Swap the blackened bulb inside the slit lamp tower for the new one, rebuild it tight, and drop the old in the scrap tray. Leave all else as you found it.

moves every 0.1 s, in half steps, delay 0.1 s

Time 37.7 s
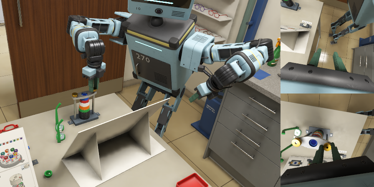C533 R465683530499600500543501590024e431631600 L579665507468585543581500559040e650613540

R502500502502380496500
R502500502502382496500
R502500502500382498500
R502500502500384498500e500506498
R502500502500388498500
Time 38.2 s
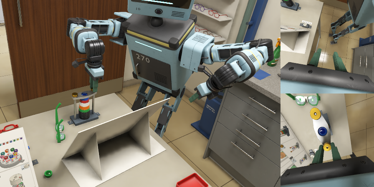C533 R465683530500600500437500578024e430634600 L579665507468585543581500559040e650613540

R500498502500388498500
R500498502500386498500
R502496502500388498500
R500496502500402498500e502500496
R500498502502444500500
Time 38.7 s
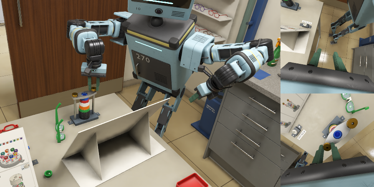C533 R465682530501600500401501484024e430636600 L580665507468585543581500559040e650613540

hold
R500498502500498500500
hold
hold
R500480502502530500500
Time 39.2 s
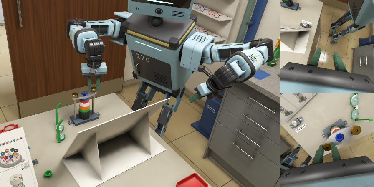C533 R465682530501600500405500468024e430636600 L580665507468585543581500559040e650613540

R504460504502556502500
R514450518500566502500
R531458533500566502500
R549474555500566500500
R567496571500566500500e486480521
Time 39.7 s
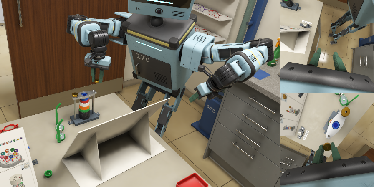C533 R470672536500600500402500520024e430631601 L580665507468585543581500559040e650613540

R570522578502566500500e488486517
R565546571502566500500e491502509
R545576549502566500500
R525602527502566500500
R509610509500566500500
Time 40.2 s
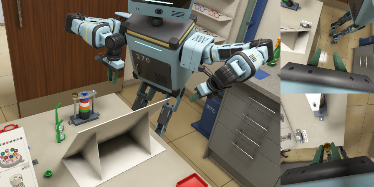C533 R486685553500600501432500573024e427630604 L580665507468585543581500559040e650613540

R504614502500566500500
R500606502500566502500
R500596502500566502500
R500576500498564502500e503532494
R500556500498562502500
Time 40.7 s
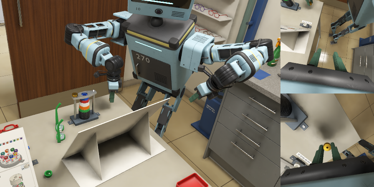C533 R486713554500600501487499599024e427644602 L580665507468585543581500559040e650613540

R500540500500554500500
R500528500500540500500
R500516500500522500500
hold
hold
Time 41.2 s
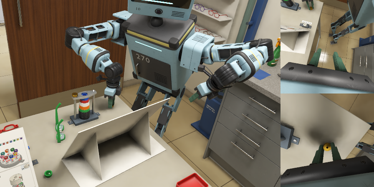C533 R486721553501600500524500597024e427649601 L580665507468585543581500559040e650613540

R500500500500500500500
hold
hold
hold
R500500500500500500516
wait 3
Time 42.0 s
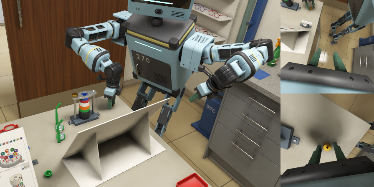C533 R486721553500600500524500597040e427649601 L580665507468585543581500559040e650613540

R500500500500502500500
R500488500500538500500
R500470500500582502500
R498450500500604502500
R500436500500612502500e497460506
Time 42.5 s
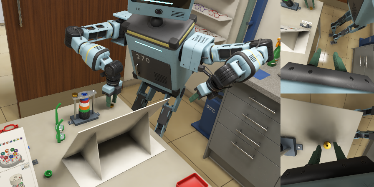C533 R486715553500600500568500573040e427647602 L580665507468585543581500559040e650613540

R500420500502614502500
R500408498502612502500
R493404493500612502500
R484406484500610502500
R469416471502612502500e505446509
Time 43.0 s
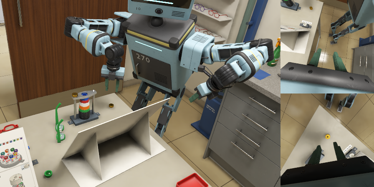C533 R485693552500600500599500486040e427635604 L580665507468585543581500559040e650613540

R454428457502612500500e509452507
R443444446500612502500e510462505
R436456439500612502500
R430468437502612502500
R430470435502612502500
